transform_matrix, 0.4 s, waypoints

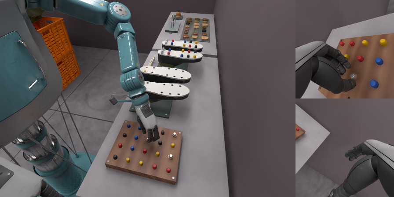R 407 -197 240, 0 0 -100, 100 0 0, 96, tips 15 -12 123, 21 106 124, 4 106 125. L 488 136 39, 0 0 -100, -84 55 0, 25, tips 15 -27 124, 24 -67 125, 6 -67 125. Base. Camera 627 -218 586, -26 68 -68, 94 34 -1
right matrix: 0.000 1.000 -0.001 0.407 1.000 0.000 0.000 -0.197 0.000 -0.001 -1.000 0.240; gripper: 0.096; thumb: 0.015 -0.012 0.123; index: 0.021 0.106 0.124; middle: 0.004 0.106 0.125
left matrix: -0.546 -0.838 -0.003 0.488 -0.838 0.546 -0.001 0.136 0.002 0.002 -1.000 0.039; gripper: 0.025; thumb: 0.015 -0.027 0.124; index: 0.024 -0.067 0.125; middle: 0.006 -0.067 0.125
base: 0.000 0.000 0.000

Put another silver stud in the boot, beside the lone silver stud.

right matrix: 0.000 1.000 0.000 0.407 1.000 0.000 0.000 -0.196 0.000 0.000 -1.000 0.240
left matrix: -0.543 -0.840 0.004 0.489 -0.840 0.543 0.000 0.135 -0.002 -0.003 -1.000 0.017; thumb: 0.015 -0.026 0.124; index: 0.024 -0.068 0.125; middle: 0.006 -0.068 0.126
